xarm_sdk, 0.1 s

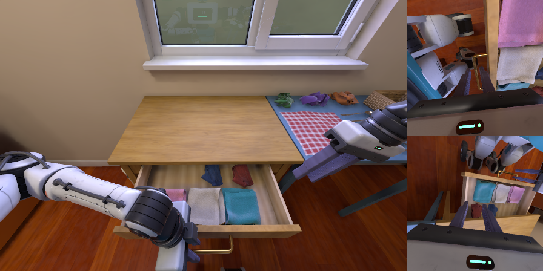R 347 -281 942, 0 33 -94, 0 94 33, 42. L 204 25 771, -11 -26 -96, 99 -1 -11, 27. Base. Head 0 45. Camera 151 0 1290, 71 0 -71, 0 -100 0
right.set_servo_cartesian([346.8, -280.9, 941.6, 160.6, 0.0, 179.9])
right.set_gripper_position(282)
left.set_servo_cartesian([204.0, 24.7, 771.4, -173.6, 15.2, 91.3])
left.set_gripper_position(179)
base.move(0.0, 0.0, 0.0)
head.move(0.0, 45.0)

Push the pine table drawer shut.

left.set_servo_cartesian([202.6, 22.7, 763.9, -173.6, 15.2, 91.4])
left.set_gripper_position(146)
base.move(0.2, 0.0, 0.0)
